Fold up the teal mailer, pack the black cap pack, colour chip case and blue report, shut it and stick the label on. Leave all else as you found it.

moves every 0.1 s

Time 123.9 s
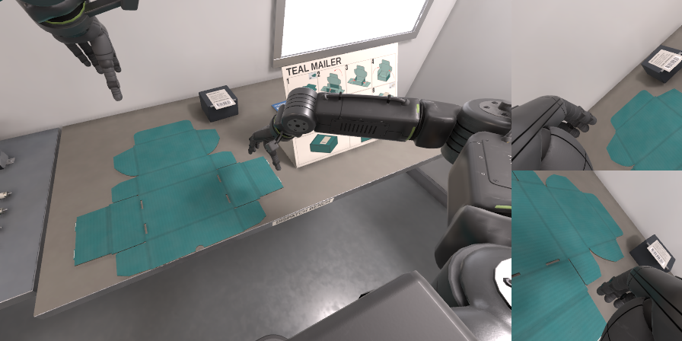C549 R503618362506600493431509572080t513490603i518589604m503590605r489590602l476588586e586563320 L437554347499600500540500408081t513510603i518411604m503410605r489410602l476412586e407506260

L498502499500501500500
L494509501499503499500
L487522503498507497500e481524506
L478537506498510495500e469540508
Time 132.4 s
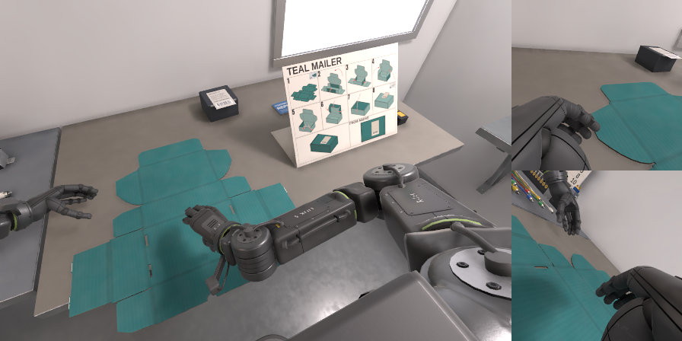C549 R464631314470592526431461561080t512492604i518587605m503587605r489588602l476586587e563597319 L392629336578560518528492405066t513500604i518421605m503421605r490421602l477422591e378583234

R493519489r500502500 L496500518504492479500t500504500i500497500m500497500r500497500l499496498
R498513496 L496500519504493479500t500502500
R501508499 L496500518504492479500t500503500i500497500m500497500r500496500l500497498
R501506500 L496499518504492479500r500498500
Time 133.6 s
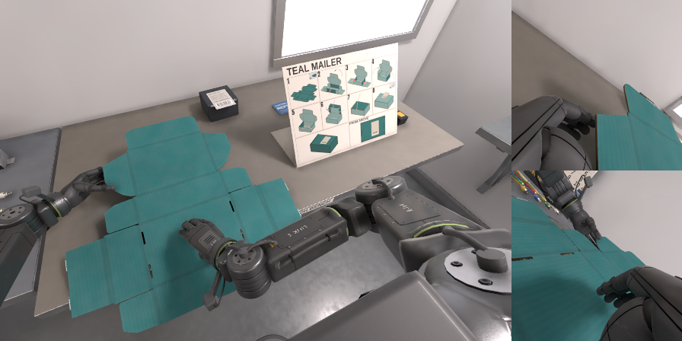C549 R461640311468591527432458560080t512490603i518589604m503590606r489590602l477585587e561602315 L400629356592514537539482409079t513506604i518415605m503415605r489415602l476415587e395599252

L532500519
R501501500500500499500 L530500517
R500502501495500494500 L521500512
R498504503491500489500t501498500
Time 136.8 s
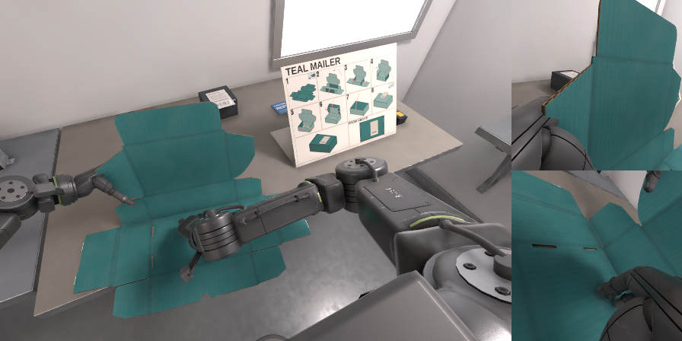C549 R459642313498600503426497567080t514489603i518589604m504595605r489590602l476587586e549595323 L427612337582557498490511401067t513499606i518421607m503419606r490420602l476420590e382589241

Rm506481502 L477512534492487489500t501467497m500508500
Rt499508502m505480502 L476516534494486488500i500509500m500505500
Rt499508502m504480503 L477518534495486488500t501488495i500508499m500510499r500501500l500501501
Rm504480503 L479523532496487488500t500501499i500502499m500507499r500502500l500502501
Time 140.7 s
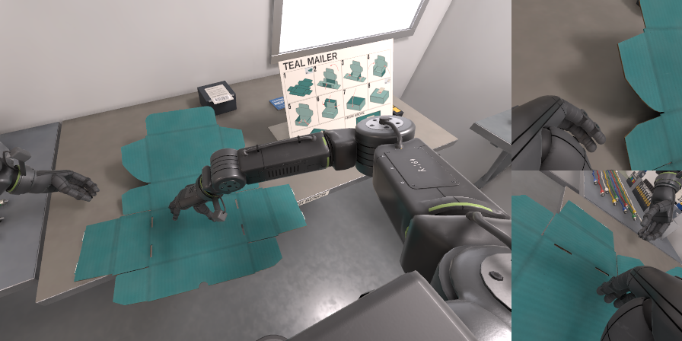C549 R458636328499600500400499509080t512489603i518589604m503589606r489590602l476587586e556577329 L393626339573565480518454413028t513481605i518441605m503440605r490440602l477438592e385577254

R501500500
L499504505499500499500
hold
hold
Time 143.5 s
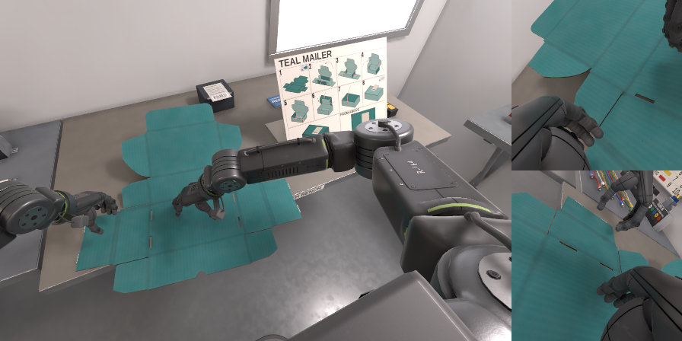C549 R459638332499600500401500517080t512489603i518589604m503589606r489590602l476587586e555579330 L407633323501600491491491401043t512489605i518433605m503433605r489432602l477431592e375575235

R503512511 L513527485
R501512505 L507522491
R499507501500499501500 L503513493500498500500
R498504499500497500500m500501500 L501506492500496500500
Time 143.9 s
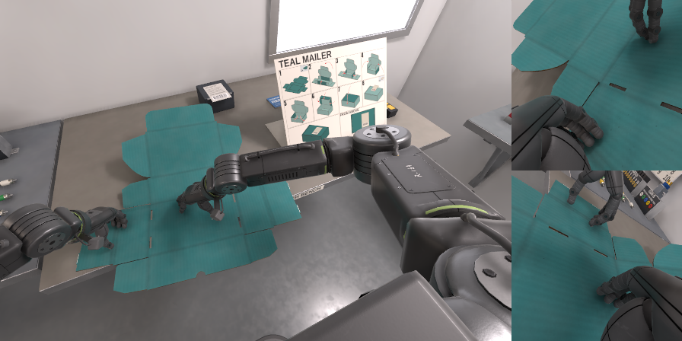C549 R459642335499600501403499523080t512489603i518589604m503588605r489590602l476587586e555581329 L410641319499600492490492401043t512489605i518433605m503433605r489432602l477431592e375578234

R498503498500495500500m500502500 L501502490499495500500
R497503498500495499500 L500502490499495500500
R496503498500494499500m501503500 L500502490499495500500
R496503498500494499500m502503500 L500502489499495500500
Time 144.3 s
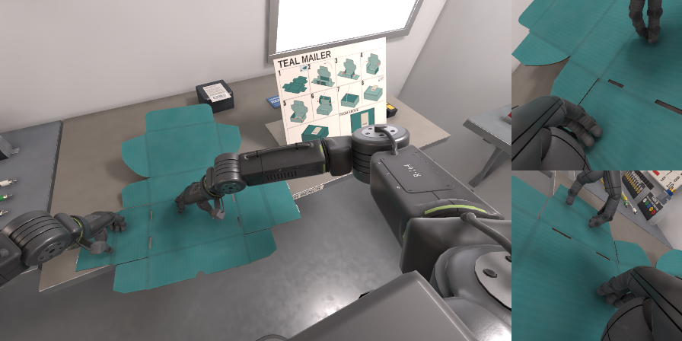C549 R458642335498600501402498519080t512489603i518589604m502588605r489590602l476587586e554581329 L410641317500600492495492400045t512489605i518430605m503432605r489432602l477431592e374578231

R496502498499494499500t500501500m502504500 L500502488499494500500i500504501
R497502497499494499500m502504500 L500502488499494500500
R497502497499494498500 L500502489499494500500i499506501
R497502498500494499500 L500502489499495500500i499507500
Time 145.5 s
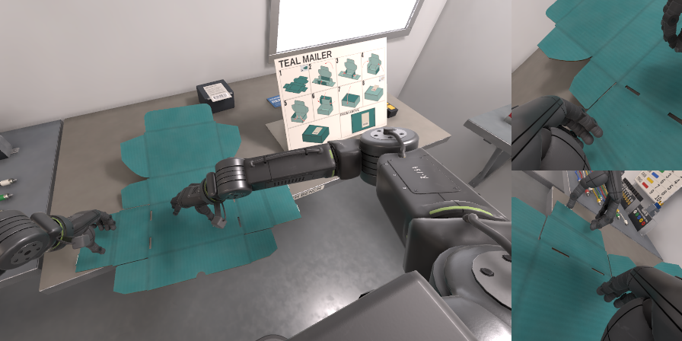C549 R458636329490599506403489523080t513490603i518589604m504590605r489590602l476587586e559583327 L409634315515599494509493401048t512491604i518431605m503430605r489429602l476427592e373575226

R508497474505519513500 L486495518504493479500t500503500i500497500m500497500r500498500l500498500
R508497474505520513500 L486496518504493479500r500498500
R509497473505520513500e510534477 L487496517504493480500t500503500i500497500m500497500r500497500l500498499
R509497473505519513500e506534476 L487496517504493480500e502504505
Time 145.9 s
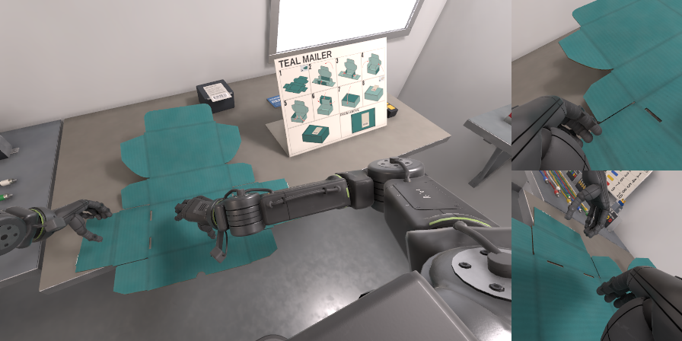C549 R460635321477596515414473543080t513490603i518589604m503590605r489590602l476587586e564595320 L405632321540592500515493401054t512494605i518428605m503427605r489427602l476425592e373576226

R508497473506519513500e503534474 L487497517505493480500t500503500i500497500m500497500r500497500l500497499
R507497475505518512500 L487497518505493480500
R505498482504513508500 L487497518505493480500t500504500i500497500m500497500r500497500l500495498
R503499490502507504500 L487497518505493480500l500497499
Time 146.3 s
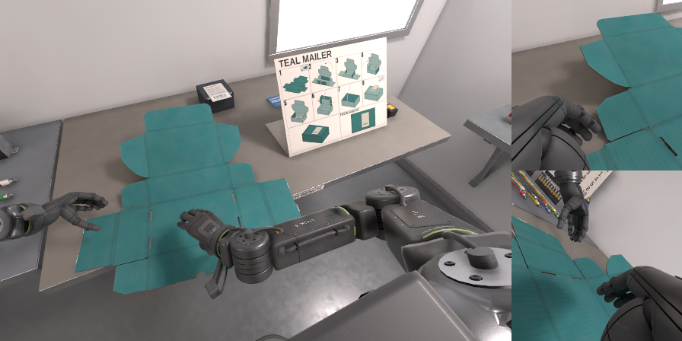C549 R462633313468591526430459558080t513490603i518589604m503590606r489590602l476587586e565605311 L400631328560579508522494403060t512497605i518425605m503424605r489424602l477423591e375579229

L487497517504493479500t500504500i500497500m500497500r500497500l500497499
L488498517504493479500i500497500r500497500
L489498517504493479500t500503500i500496500m500497500r500497500l500497499
L489498517504493480500m500497500r500497500l500497499
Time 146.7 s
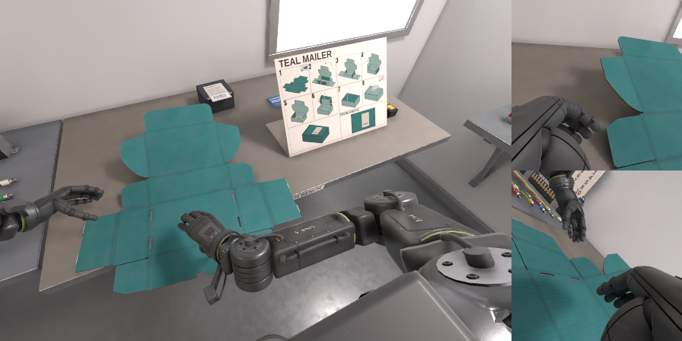C549 R462633312468591528431458559080t513490603i518589604m503590606r489590602l476587586e565606310 L396629335577561517528492404067t512501605i518421605m503421605r489421602l477420590e378586232

L489497517504493480500t500503500i500497500m500497500r500497500l500497499
L489497518504493480500i500498500m500497500r500497500l500497499
L489498518504492480500t500503500i500497500m500497500r500497500
L489498518504492480500t501503500m500497500r500497500l500498499
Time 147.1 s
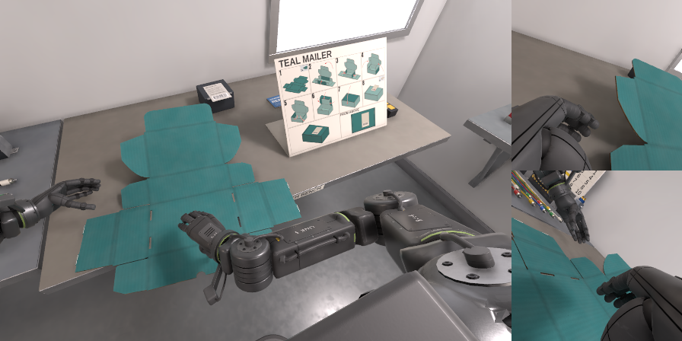C549 R462633312468591528431458559080t513490603i518589604m503590606r489590602l476587586e565606310 L392628342588540526533488406074t512504604i518417605m503418605r489417602l477417589e384592239

L490498517504493480500i500498500m500497500r500497500l500498499
L491498516504493481500
L494499511503495486500
L498499505
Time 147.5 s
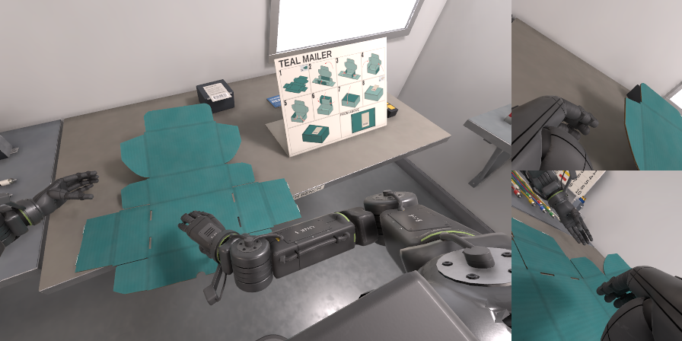C549 R462633312468591528431458559080t513490603i518589604m503590606r489590602l476587586e565606310 L389627348592518534537484408079t513506604i518415605m503415605r489414603l477416588e390596247

hold
hold
hold
hold
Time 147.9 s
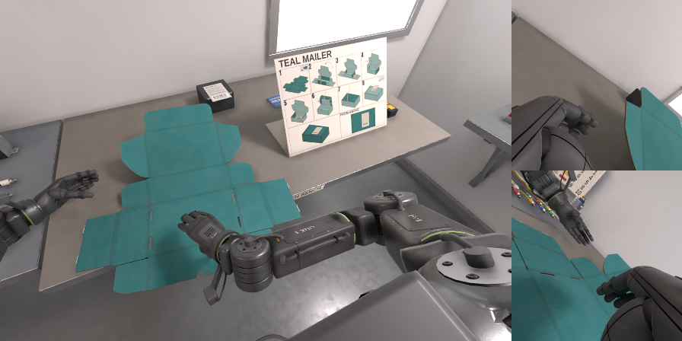C549 R462633312468591528431458559080t513490603i518589604m503590606r489590602l476587586e565606310 L389627348592516535538484409079t513506604i518415605m503415605r489414603l477415588e391596248

hold
R501500500
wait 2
R513500504499500499500t500502501i500498501m500497500r500497500l500499500 L502499498499503507500t500497500i500501500m500501500r500502500l500501500
R526500508498501498500t500505501l500497501 L503500496499506515500t500491502i499504501m500503500r500503500l500502501
R537500511498502498500i500495501m500495500r500495500 L504500494498508520500t500497500i500501500m500501500
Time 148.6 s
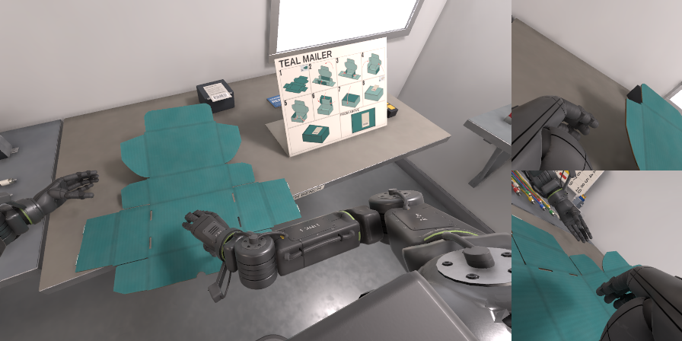C549 R466633313469591527431459560080t513491604i518588605m503588605r490588603l477584588e569605310 L389627348592522532536486408075t513503605i518417606m503416605r489416603l477418589e390595248

R539500511498502498500t500505501i500495501m500496500r500496500l500498501 L505500493498509521500t500489501i500506501m500504500r500503500l500501500
R539500511498502497500i500495500m500496500r500496500 L505500492498509521500t499503499i500500499r500501500
R538500511497502497500i500496500m500496500r500496500l500499501e535473498 L505500493498509521500t499500500i500501500m500502500r500503500l500501501
R538500511497502497500i500496500m500495500r500496500e534471497 L505500493498508521500t500489500i500506500m500505500
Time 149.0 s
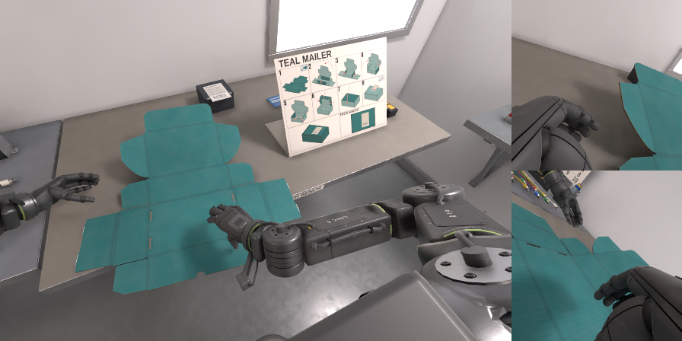C549 R479634317473593525431463562073t513496605i518581606m503583605r490583602l477581590e582597309 L390628345586546522529492405068t513500605i518419606m503419605r489418602l478421590e386591246

R538500511497502497500t500503500i500496500m500495500r500496500l500497501 L506501493497509521500t500499499i500503500m500504500r500504500l499500500
R539500511497502497500t500502500i500496500m500495500r500496500 L506500493497509521500m500503500
R539500511497502497500t500504500i500496500m500495500r500496500l500497501 L506501493498509522500t500499500i500502500m500503500r500504500l500502501
R539500511497502497500t500507499i500496500m500495500r500496500l500497501 L505501494498509522500t500501499i500500499m500502500r500501500
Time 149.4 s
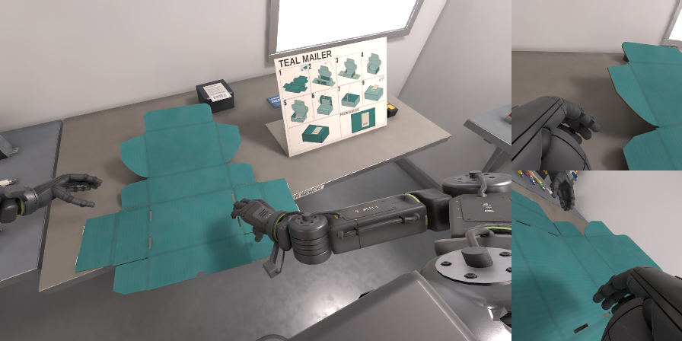C549 R493634321476595522431468565065t513499605i518576606m503577605r490578602l477578591e594586306 L391629343573567512520496402061t512497605i518423606m503423605r489422602l477421590e383587244

R538500511498502497500t500505500i500496500m500495500r500496500l500495501 L505502493498508521500t500496500i500501500r500503500l500503501e492484498
R538500511498502497500t500507500i500496500m500495500r500496500 L506501493498509521500t501485499i500506500m500504500
R538501512498502497500t499503500i500496500m500495500r500496500l500495500 L506501493498509521500t500499500i500504500m500503500r500504500l500503501
R537504511497502497500i500496500m500495500r500496500 L506501493497509521500t500494500i500504500m500503500
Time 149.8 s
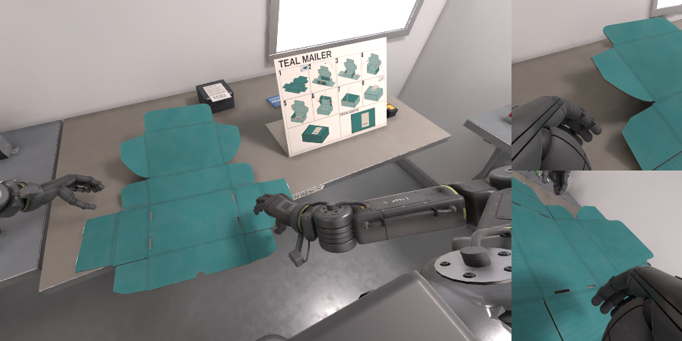C549 R506634325480596520432472568052t513506605i518571606m503571605r490573602l477572592e603575301 L392631340555584504511498401047t513487605i518428606m503427605r489425602l477424591e380582242

R534510511497502497500t500502500i500496500r500495500 L506502493497508521500t499505500m500502500l500503500
R523518509t500502500 L506502493498508521500t500503500r500502500l500501500
R512524506t500503500 L507503493498509521500t500502500i500502500m500503500r500502500l500502500
R504520502500500499500 L507504493498509521500t500496500i500501500m500501500r500503500
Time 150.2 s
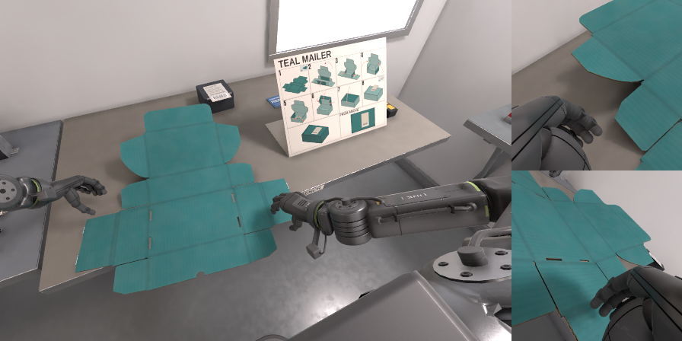C549 R515638329482597517432475569047t513508605i518568606m503568605r490569602l477570591e606570298 L393632338535594498503497400050t512491605i518429606m503429605r489428602l477427592e378578242

Rt500504500i500497500m500498500 L507505493497509521500t501488499i500504500m500502500r500504500l500504500
Rt500501500i500500499m500500499 L507508492497508521500t500500499i500500499m500501500
Ri500501500m500501500 L507512491498508520500t501490498i500507499m500505499
R500499499m500501500 L505518492498506514500t499505500i500501500m500502500
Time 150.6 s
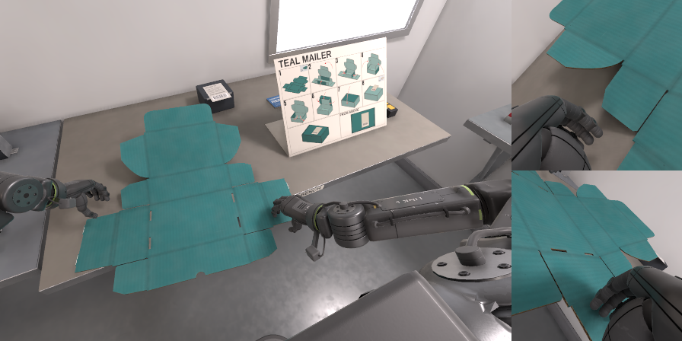C549 R515642329483597517432476569043t513511605i518567605m503567605r490569602l477570591e606572298 L395636335506600492493493401041t513485604i518432605m503431605r489432602l477431592e378576243

R499499500 L504521493499504508500
R498499506 L503516490
R497499511 L504509486500500501500i500499500e497501492
R497500514500498500500 L503502483500497500500t500501500e494496488
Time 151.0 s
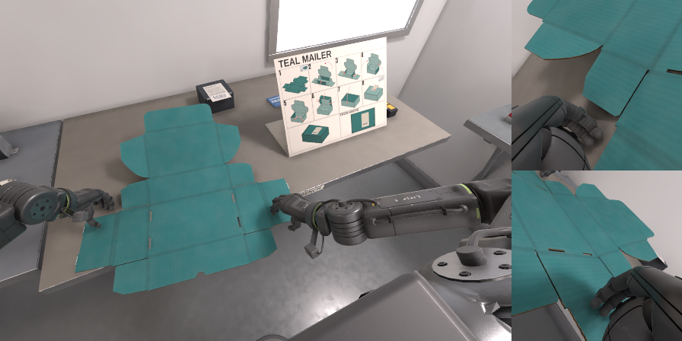C549 R515642331483597517432476569044t513511605i518568606m503568605r490569602l477570591e605572298 L396641332499600491490491401043t512488604i518433605m503432605r489432602l477431592e378577242

R498499515500496500500 L502500483500495500500
R498499514500494500500 L501499484500494500500
R499499514500494500500 L501499485500494500500
R499500513500493500500 L501499486500494500500
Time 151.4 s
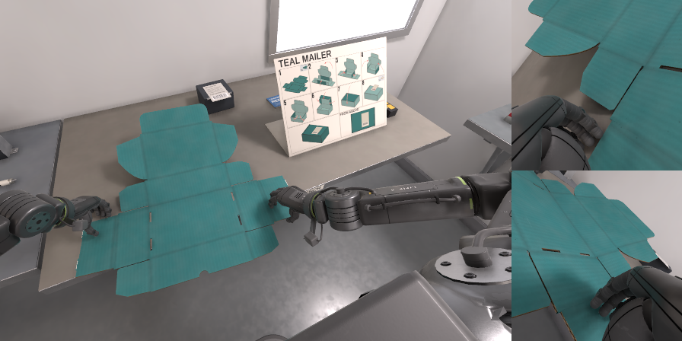C549 R514642336483597516428476565045t512510605i518568606m503568605r490569602l477570591e605572300 L397641327499600492496492400044t512489604i518432605m503432605r489432602l477431592e376576238

R499499513501493500500 L501499486500493500500
R499499513501493500500 L502500486500493499500
R498499513501494500500 L502500486500494499500
R498499509500496501500 L502500490500496500500
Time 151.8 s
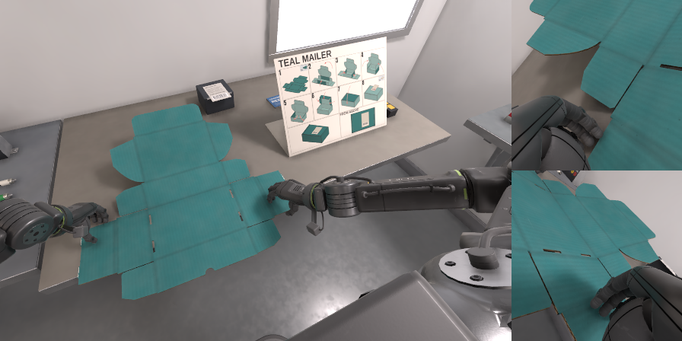C549 R513642341481597515423476559045t512510605i518568606m503568605r490569602l477570591e604571301 L397641322500600492504492400044t512489604i518432605m503432605r489432602l477431592e375576233

R499497503 L500497496500498500500t500501500l500499500
R501487496 L499488502500499499500
R502476490t500498500i500502500m500503500r500502500l500501500 L496478508500499496500t500502500i500498500m500498500r500498500l500498500
R492474484501501501500 L495476511501497490500
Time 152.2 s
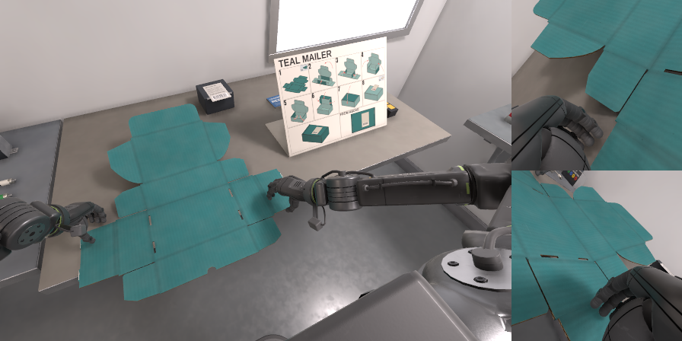C549 R513639341480597514422476558045t512510605i518568606m503568605r490569602l477570591e605569301 L397638323502600492507492401045t512489604i518432605m503432605r489432602l477429592e374575233

R481480480502501502500t500497500i500503500m500503500r500503500l500503500 L494480513503495485500t500502500i500497500m500497500r500497500l500498500
R470490479502501503500t500496500i500504500m500503500r500504500l500502501 L494488513504494481500t500502500l500498500
R466496479502501503500m500503500l500504500e484520514 L493492513504494480500t500503500i500498500m500498500r500498500l500498500
R464499479502501503500t500495500i500505500m500505500r500505500 L494495512504494480500i500498500m500498500r500498500l500498500
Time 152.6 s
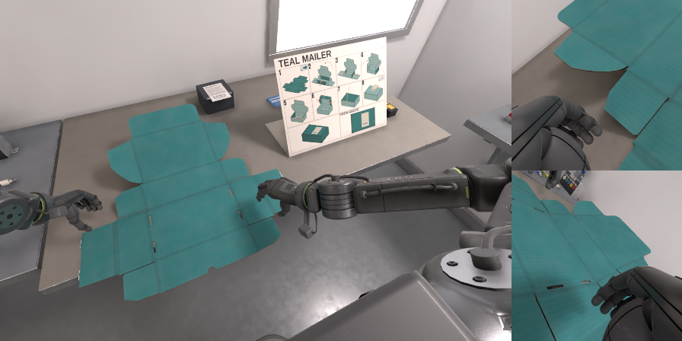C549 R506634336478596517423473558052t512507605i518572606m503572605r490572602l477573592e602572303 L396633327519598495510493401049t512491604i518429605m503430605r489429602l477427592e374575234

R464499479503501503500l500503499 L494496511504493480500t501502500i500498500m500498500
R464499479503502503500t500495500i500505500m500505500r500505500l500504499 L495497511505493480500t501503500i500497500m500497500r500497500l500498500
R465499479503502503500m500504500l500505498 L495496511505493479500i500498500l501500500
R465499480503501503500t500495500i500505500m500505500r500505500l500505498 L495496511505493480500t500504500i500497500m500497500r500497500l500498499
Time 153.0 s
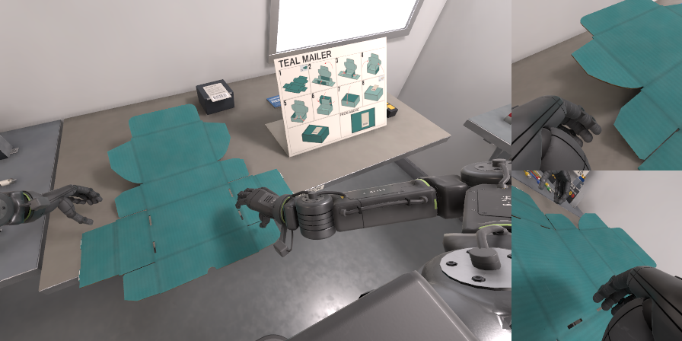C549 R492634328475595520426468559063t512501605i518578606m503578605r490578603l477579590e594582307 L394631332545589503517494402056t513495604i518426605m503426605r489426602l477424592e375578234

R465500480502501503500m500504500 L495497511504493480500t500502500
R464500480502501504500t500494500i500505500m500505500r500505500l499505498e467530509 L495497511504493480500t500503500i500497500m500497500r500497500l500496499
R464500480502502504500m500504500l499505498 L496497511504493479500
R465499480503501504500t500495499i500505499m500505500r500506500l500505497 L496498511505493479500t500504500i500497500m500497500r500497500l500497499
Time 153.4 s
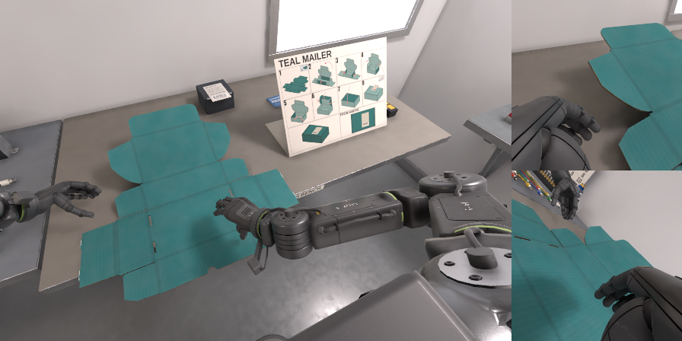C549 R481634322472593523428464559074t512496605i518583606m503582605r490583603l477582589e583593310 L393630336563577510523493403061t513497604i518424605m503424605r489423603l477422590e378583236

R465499480503501503500m500504500 L496498511505493480500t500502500l500499500
R465499479503501503500t501495499i500505499m500505500r500506500l500504498 L496498511504493480500t500504500i500497500m500497500r500497500l500498499
R467499481502501503500m500504500 L496497511504493480500t500502500
R477499486e473516499 L497498511504493480500t500503500i500497500m500496500r500496500l500497499e512513513
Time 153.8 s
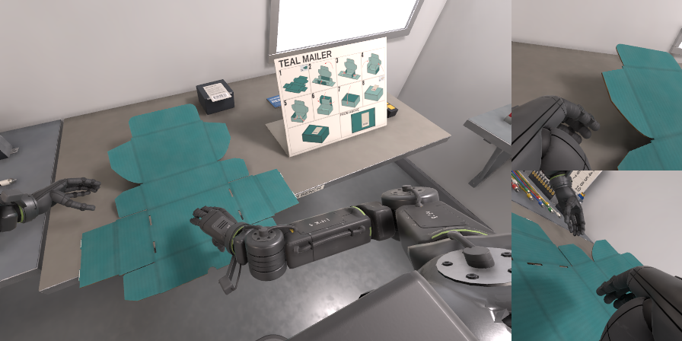C549 R467633315469591527430459559080t513490603i518589604m503589605r489590603l477586587e571604310 L392629341581556520530491405068t513501604i518420605m503421605r489420603l477421590e382589239

Rt500499500e486506501 L497498511504493480500m500498500r500498500
L498498511504493480500t500503500i500497500m500497500r500497500l499496498
L498498511504493480500
L498498511504493480500t500503500i500497500m500496500r500497500l500497499
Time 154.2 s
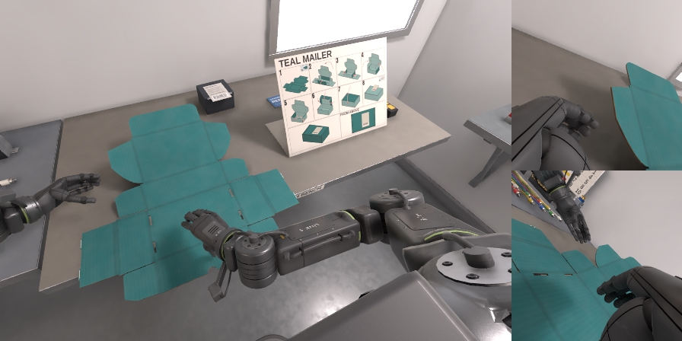C549 R464633313468591527431458559080t513489603i518589604m503590605r489591603l476588586e567605310 L391627346590534529535487407075t513504604i518417605m503417605r489417603l477417588e386593244

L498498510504494481500
L499498507503496486500m500498500
hold
hold
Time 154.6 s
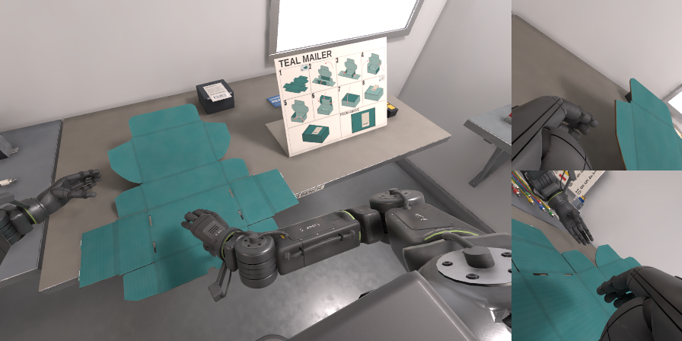C549 R464633313468591527431458559080t513489603i518589604m503590605r489591603l476588586e567605310 L390627349593516535537484408079t513506604i518415605m503415605r489415603l477416588e391596248

R501500499
hold
B501500500
B508497499
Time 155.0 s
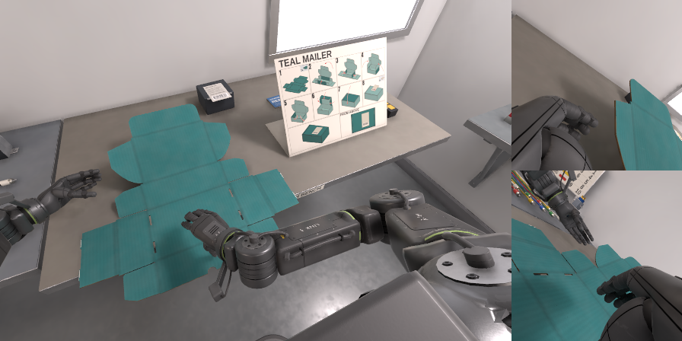C549 R464633313468591527431458559080t513489603i518589604m503590605r489591603l476588586e567605310 L390627349592516535537484409079t513506604i518415605m503415605r489415603l477416588e391596248

B520493498
B530490498
B530490498
B521493499
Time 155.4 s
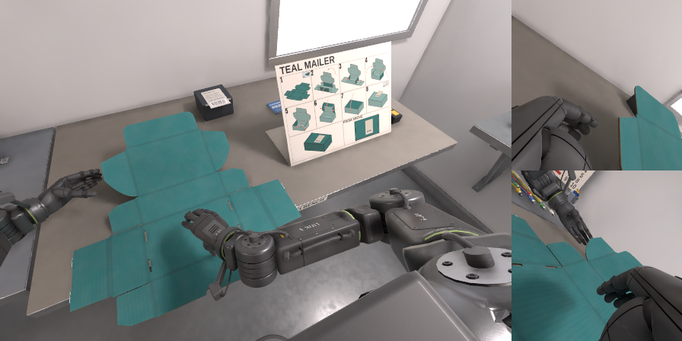C549 R464634313468591527431459559080t513489603i518589604m503590605r489591603l476588586e568605307 L390627348592516535537483409079t513506604i518415605m503415605r489415603l477416588e391596246

hold
hold
hold
hold
